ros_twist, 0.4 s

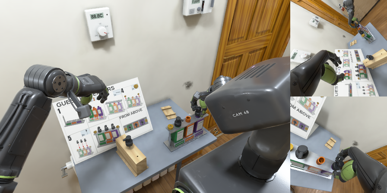R 403 -232 1056, -1 0 -100, 99 -17 -1, 36, tips 14 21 124, 24 72 125, 6 73 125, -10 43 56, -22 42 51. L 443 223 1268, 43 0 -90, -30 94 -14, 31, tips 15 -24 124, 24 -70 125, 6 -70 125, -10 -40 66, -21 -39 60. Base. Camera -63 295 1625, 73 -37 -58, -48 -87 -4

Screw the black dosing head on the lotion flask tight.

right_twist: {linear: {x: -0.002, y: -0.005, z: 0.003}, angular: {x: 0.01, y: -0.03, z: 1.80}}
right_gripper: {position: 0.043}
right_thumb: {thumb_x: 0.002, thumb_y: 0.003, thumb_z: 0.000}
right_index: {index_x: 0.000, index_y: 0.000, index_z: 0.000}
right_middle: {middle_x: 0.000, middle_y: -0.004, middle_z: 0.000}
right_ring: {ring_x: 0.000, ring_y: -0.001, ring_z: 0.012}
right_little: {little_x: -0.001, little_y: -0.003, little_z: 0.012}
left_twist: {linear: {x: -0.001, y: -0.002, z: 0.001}, angular: {x: 0.00, y: 0.00, z: 0.00}}
left_gripper: {position: 0.032}
left_thumb: {thumb_x: 0.000, thumb_y: 0.000, thumb_z: 0.000}
left_index: {index_x: 0.000, index_y: 0.000, index_z: 0.000}
left_middle: {middle_x: 0.000, middle_y: 0.000, middle_z: 0.000}
left_ring: {ring_x: 0.000, ring_y: 0.000, ring_z: 0.000}
left_little: {little_x: 0.000, little_y: 0.000, little_z: 0.000}
cmd_vel: {linear: {x: 0.000, y: 0.000}, angular: {z: 0.000}}
